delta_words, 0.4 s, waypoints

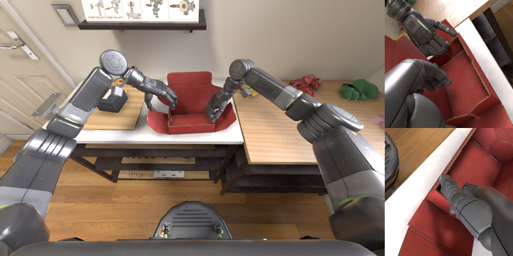R 144 478 429, 31 95 -4, -95 31 -10, 0, tips 64 95 79, 23 80 105, 5 85 112, -13 78 106, -31 68 91. L -126 397 403, 4 100 5, -99 4 -10, 73, tips 15 -4 124, 21 -90 125, 4 -94 125, -12 -96 122, -27 -94 107. Base. Camera 537, 0 80 60, 100 0 0

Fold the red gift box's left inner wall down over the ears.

R right 3 down 10 tipnear 1 cw 1 tipright 2t500500500i500501501m500501500r497504502l500500500 L left 31 up 10 away 5 tipnear 1 tipright 6 close 36t500480500i500518500m500518500r499519500l500515502 B500500500
